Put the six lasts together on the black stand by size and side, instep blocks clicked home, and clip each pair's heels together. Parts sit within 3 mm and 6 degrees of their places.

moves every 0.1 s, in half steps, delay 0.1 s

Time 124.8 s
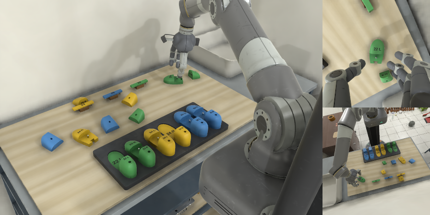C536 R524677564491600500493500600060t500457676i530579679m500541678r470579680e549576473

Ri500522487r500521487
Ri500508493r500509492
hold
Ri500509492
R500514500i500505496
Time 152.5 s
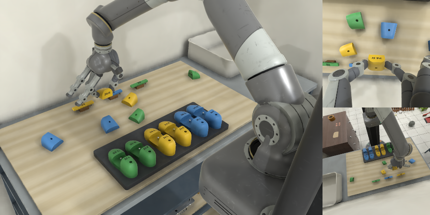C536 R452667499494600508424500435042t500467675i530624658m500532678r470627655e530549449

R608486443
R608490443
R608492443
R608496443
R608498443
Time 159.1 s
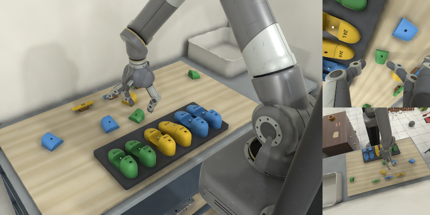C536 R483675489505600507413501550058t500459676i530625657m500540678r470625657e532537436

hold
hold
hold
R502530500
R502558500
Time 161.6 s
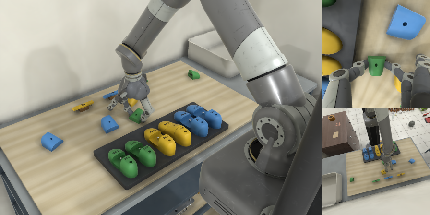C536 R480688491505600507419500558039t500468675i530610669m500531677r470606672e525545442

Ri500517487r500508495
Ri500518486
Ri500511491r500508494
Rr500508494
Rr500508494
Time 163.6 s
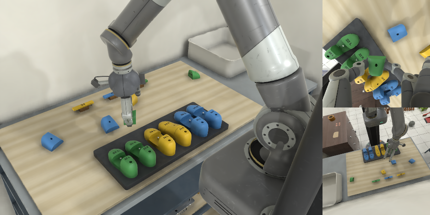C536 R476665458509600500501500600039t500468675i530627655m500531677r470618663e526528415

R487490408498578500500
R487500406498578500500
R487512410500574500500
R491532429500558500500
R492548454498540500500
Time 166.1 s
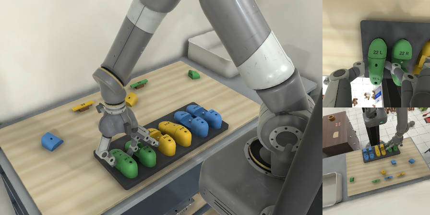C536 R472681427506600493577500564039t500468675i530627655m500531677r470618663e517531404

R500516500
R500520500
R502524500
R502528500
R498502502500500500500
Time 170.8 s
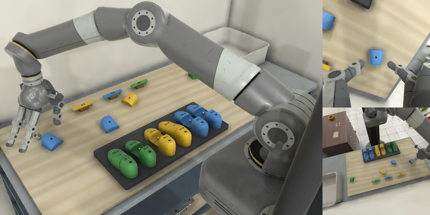C536 R407675452507600496453500412063t500456675i530625657m500542678r470623659e494576434

R502566500
R500548500
R500526500
R500508500
hold
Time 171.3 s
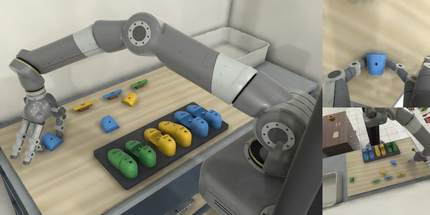C536 R407689452507600496453500412063t500456675i530625657m500542678r470623659e492583435

hold
Rt500504501m500496501r500502498
Rt500512501m500489501
Rm500488500
Rt500512500m500488500
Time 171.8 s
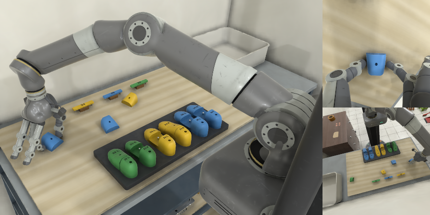C536 R407689452507600496453500412052t500461676i530625657m500536678r470622659e492583435

Rt500506498i500499501m500490497r500502498
Rt500519493i500496503m500468488r500499501
Rt500531487i500492507m500450476r500495504
Rt500536485i500492507m500448473r500492506
Rt500537485i500492506m500446473r500491507
Ri500492506r500492506
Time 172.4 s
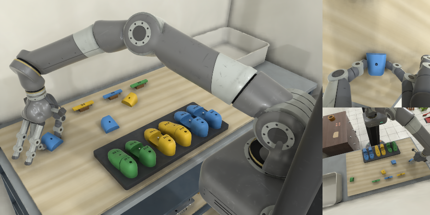C536 R407689452507600496453500412045t500465675i530619662m500533678r470617664e492583435

Ri500492505r500492505
Ri500492505
Ri500492505r500496503
R502496500i500492505r500494504
R504474501500502500500i500493504r500494503
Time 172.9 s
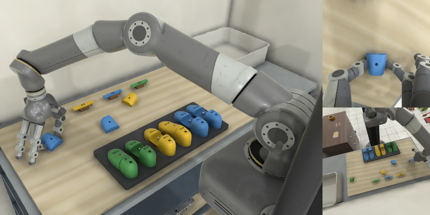C536 R407689452507600496453500412045t500465675i530607670m500533678r470607671e492583435

R512448502500508500500r500499500
R542440512500530500500i500497501r500500499
R577446523500556500500i500497501r500497501
R600456529498572500500
R609464529498576500500i500496502r500494503e585410524
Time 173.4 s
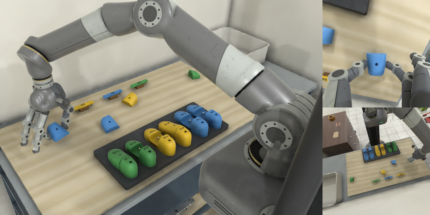C536 R416678455505600495434500425045t500465675i530599675m500533678r470602673e500568437

R611472529498578500500r500495502
R609476529498580500500
R608480531498580500500
R610482531498580498500
R611484529498578498500
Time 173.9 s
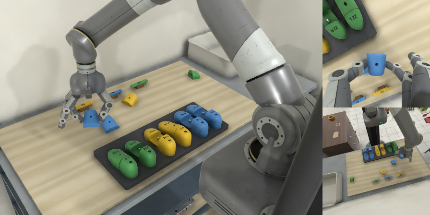C536 R446670463499600492400498491045t500465675i530595676m500533678r470595676e523545440

R609484529498578500500
R609486529498580500500
R609488529498580500500
R611490529498580500500
R611490529498578498500
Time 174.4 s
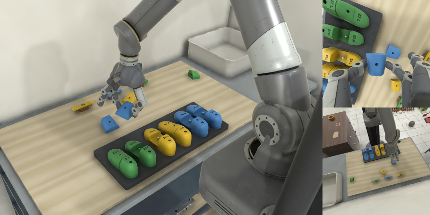C536 R476666472493600494422498562045t500465675i530595677m500533678r470595676e540531433

R609492529498578498500
R607494528498580500500
R609496529498580500500
R609498529498578498500
R608500531500578498500
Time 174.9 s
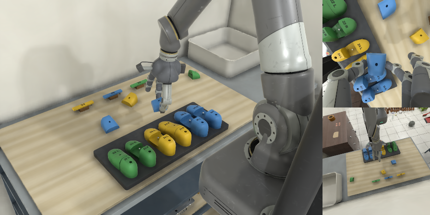C536 R506664480490599499488500599045t500465675i530595677m500533678r470595676e551523426

R606502530500578498500
R609508529500580500500
R605514528498578500500
R591528525498566498500
R570544519500550498500
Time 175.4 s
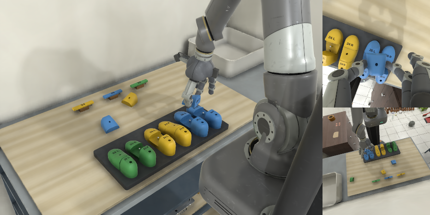C536 R535666489492600505560501580045t500465675i530595677m500533678r470595676e557521424

R537550509500528498500
R512546502
R498528500
hold
hold
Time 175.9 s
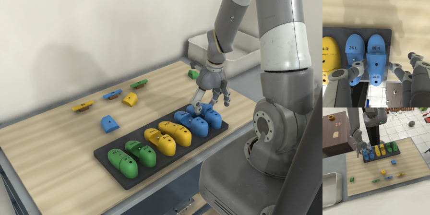C536 R545677491494600506577501563045t500465675i530595677m500533678r470595676e556526433

hold
R500500500
R503502496
R505504495500500498500
R505506497
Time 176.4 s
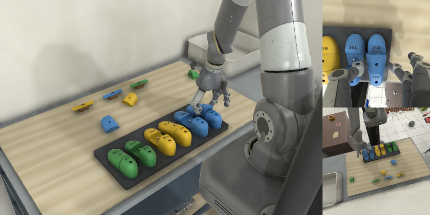C536 R545678491494600507577500564045t500465675i530595677m500533678r470595676e556526433

R502508498
R500510498
R500510500
R500510500
R500510500
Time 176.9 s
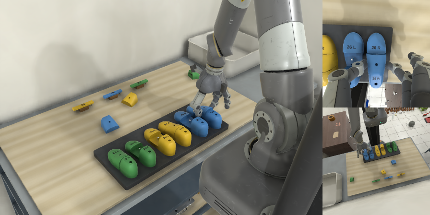C536 R546680491495600507577500564045t500465675i530595677m500533678r470595676e555527434

R500510500
R500508500
R500508500
R500512500
R500516500
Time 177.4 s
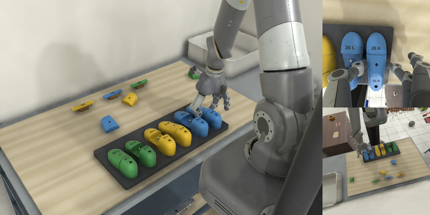C536 R546682491495600507577499564045t500465675i530595677m500533677r470595676e555528436

R500520500
R500524500
R500526500
R500530500
R500502502500500500500
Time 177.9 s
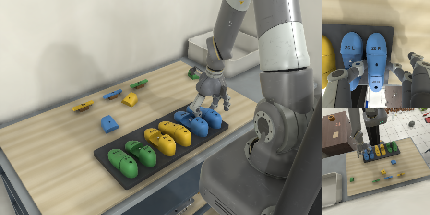C536 R546683491495600508577499564044t500466674i530595677m500534677r470595676e555528437

hold
hold
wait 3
R500500500500500500500
hold
hold
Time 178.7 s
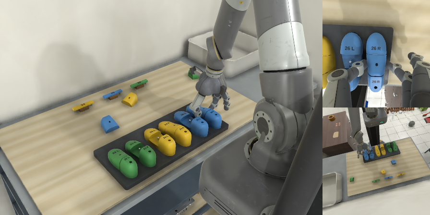C536 R546682491495600508577499564045t500465675i530595677m500533677r470595676e555528436

hold
hold
R500500500
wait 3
Rt500524493m500462486
Rt500506499m500490498
Rt500499500m500501500
Rt500498500m500502500
Rt500497500m500502500
hold
Rm500501500
hold
hold
Ri500507497m500501500r500507497
Rt500499500i500517491r500518490
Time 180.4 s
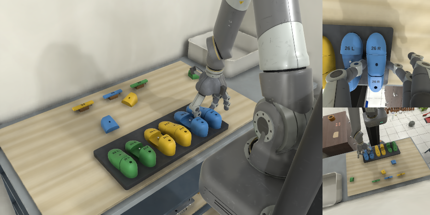C536 R546682491495600508577499564052t500461675i530595677m500537678r470595676e555528436

Ri500521487r500520488
Rt500498501i500518487m500501500r500518488
R500494500i500514489r500513491
R500474500i500510492r500509493
R501452506500498500500r500506495
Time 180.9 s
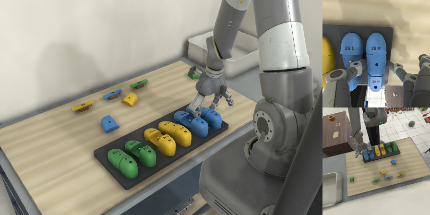C536 R546682491495600508577499564055t500460676i530618662m500538678r470618662e555528436

R501438527500488498500
R498440553498474498500i500501499r500505496
R496460585499462496500
R498482607501452494500r500503497
R496498615503448494500
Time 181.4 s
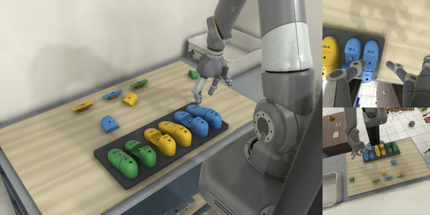C536 R545668502495600507564498576056t500459676i530624657m500538678r470624658e557525432

R496502615503448494500
R496506615505448497500
R496508615507448497500
R498510616507448497500
R497512613507450497500
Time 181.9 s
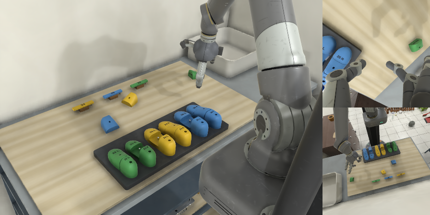C536 R544668534496600507519493598056t500459676i530625657m500538678r470625657e558539451

R497516613507450497500
R495516613509450498500
R496516607508452500500
R496514595506456499500
R498512575506466499500
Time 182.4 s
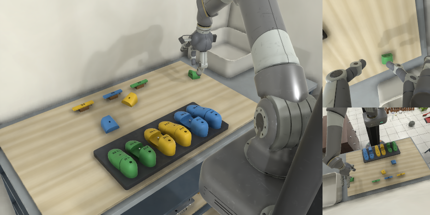C536 R543672565495599510471489595056t500459676i530625657m500538678r470625657e562562469

R496510552506478501500
R499504524504490501500
hold
hold
R498530500
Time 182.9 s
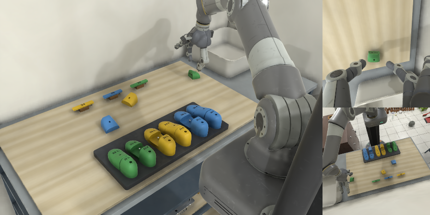C536 R542674576493599511454487588056t500459676i530625657m500538678r470625657e562576476

R500562500
R500568500
R500548500
R498524498
hold
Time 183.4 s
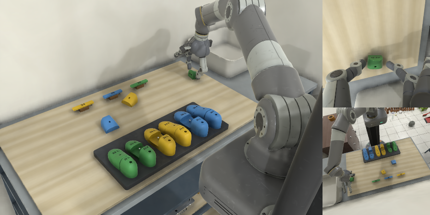C536 R542686577493599511454487588056t500459676i530625657m500538678r470625657e562582478

R500500500
hold
hold
R502500500
R504498501
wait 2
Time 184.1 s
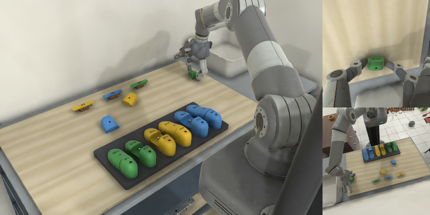C536 R543687576493599511454487588056t500459676i530625657m500538678r470625657e562582478

hold
Rt500509500m500492500
Rt500512500m500488500
Rt500512500m500488500
Rt500504500m500497500
Rt500512496i500496503m500480493r500496503
Rt500525490i500493506m500461482r500493506
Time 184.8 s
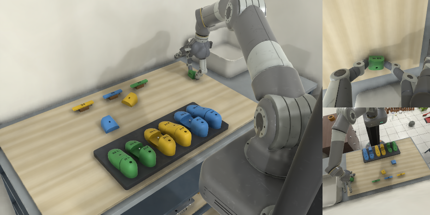C536 R543687576493599512454486588041t500467677i530625657m500531679r470625657e562582478

Rt500535484i500493506m500448471r500493506
Ri500492506m500449473r500492506
Rt500536484i500492506m500447471r500492506
Rt500535485i500492506r500492506
Ri500492505r500492505
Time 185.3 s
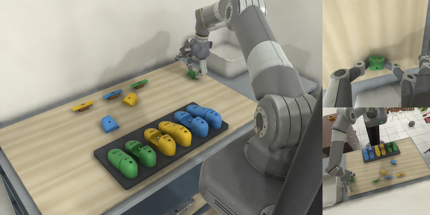C536 R543687576493599512454487588037t500470675i530614665m500530677r470615665e562582478

Ri500492505r500492505
Ri500492505r500492505
Ri500517487r500516488
Rr500519486
Ri500519486r500519486
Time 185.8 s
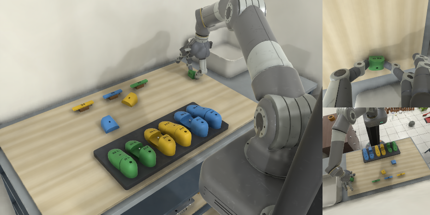C536 R543687576493599512454487588037t500470675i530607670m500530677r470607670e562582478

Ri500509492r500509492
hold
hold
hold
hold
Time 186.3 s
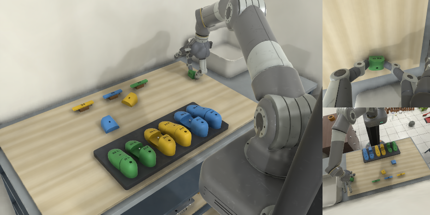C536 R543687576493599512454487588037t500470675i530626655m500530677r470626655e562582478

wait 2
R498474498
R496450489500496500500
R485440461502486500500
R473448430500474500500
R463456407500466500500
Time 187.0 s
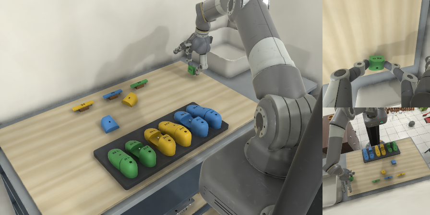C536 R541679573492599512450486586037t500470675i530626655m500530677r470626655e563573475

R457464396500460500500
R456472390498458500500
R454476389498460500500e512430449
R454480389498460500500
R455480392498458500500
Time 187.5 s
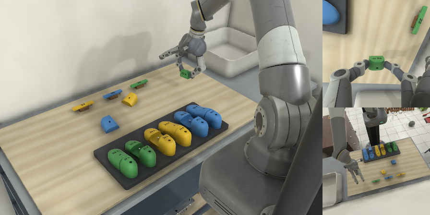C536 R530670545489599510423485562037t500470675i530626655m500530677r470626655e565548460

R453482391498458500500
R452484389498458500500
R454488389498458500500
R454488389498458500500
R453490391498458500500
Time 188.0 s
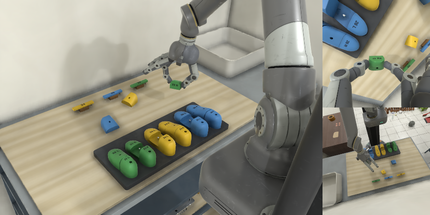C536 R518665514486599505405485527037t500470675i530626655m500530677r470626655e566533446

R453490391498458500500
R454492389498460500500
R452494389498460500500
R451496391498458500500
R453498391498458500500
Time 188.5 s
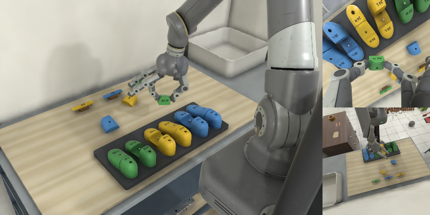C536 R505663484486599500402486489037t500470675i530626655m500530677r470626655e564525433

R453500391498458500500
R454502389500458500500
R452508389500458500500
R453516395498460502500
R463530416498468502500
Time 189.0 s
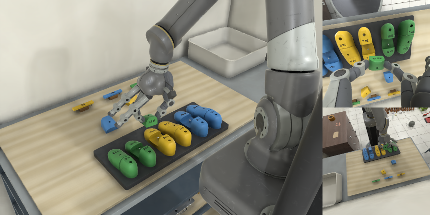C536 R493663453488599495414487450037t500470675i530626655m500530677r470626655e559521425

R475544440498478500500
R486548469498488500500
R496544491
R500526500
hold
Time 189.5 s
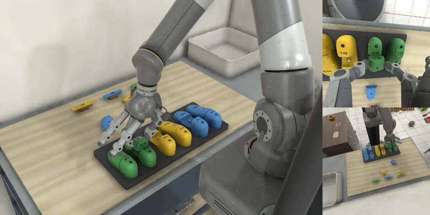C536 R487674439490599491425487435037t500470675i530626655m500530677r470626655e550526430

hold
hold
hold
hold
R504500499
R508502500500502502500
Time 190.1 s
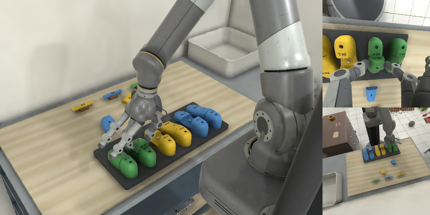C536 R487675439489599491425486436037t500470675i530626655m500530677r470626655e550526431

R508504500499504504500
R504506499
R502510500
R500512500
R500510500
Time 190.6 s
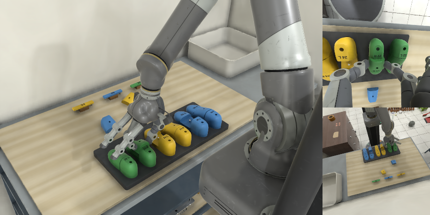C536 R488677439487599491424485437037t500470675i530626655m500530677r470626655e550527432

R500510498
R500510498
R500510500
R500510500
R500510500
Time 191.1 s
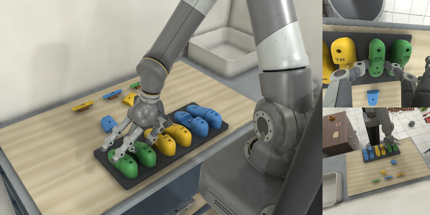C536 R488680439488599491424485437037t500470675i530626655m500530677r470626655e548528434

R500510500
R500514500
R500518500
R500522500
R500526500
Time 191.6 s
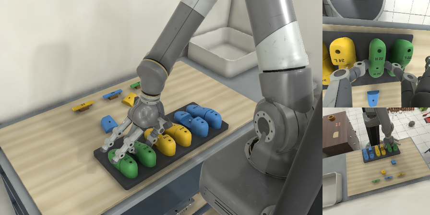C536 R488681439487599491424485437037t500470675i530626655m500530677r470626655e548529434

R498500502
R498500500m500452478
Rm500453478
hold
hold
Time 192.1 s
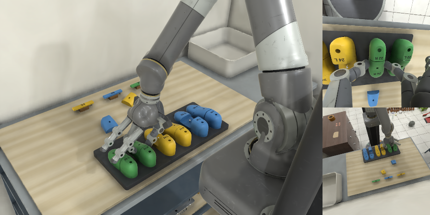C536 R488681439487599491424485437037t500471675i530626655m500531677r470626655e548529434

hold
Rt500530488m500459482
Rt500513496m500481495
Rt500499500m500500501
Rt500498500m500501500
R500504498t500497500m500502500
Rm500502500
hold
Rt500499500
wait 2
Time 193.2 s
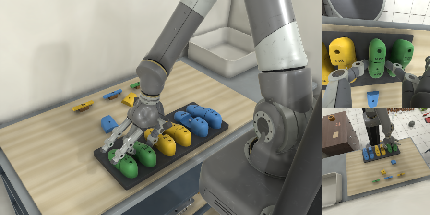C536 R488681439488599491424485437045t500466675i530626655m500534678r470626655e548529434

R502472500t500492500i500500501m500506500
R497446504t500491501i500499501m500507500r500499501
R481436523
R460442549
R438468578498500498500t500497500i500500501r500499501
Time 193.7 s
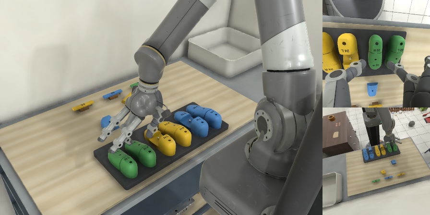C536 R485670442487599492424485437058t500459676i530625656m500540678r470625656e553525430

R425494594500502498500
R420514599
R423520595502500498500
R433522587
R441522574504502501500
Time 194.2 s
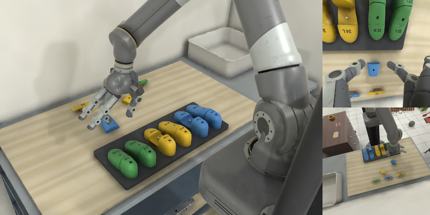C536 R465670467489599492423486437061t500456676i530625657m500541678r470624657e544536443

R455520557504502501500
R468514541
R482508521
R495504507
hold
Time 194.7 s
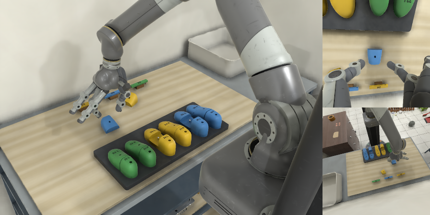C536 R456674478490599493423487438061t500456676i530625657m500541678r470624657e535547451

hold
R500530500
R498560500
R498566500
R498550500
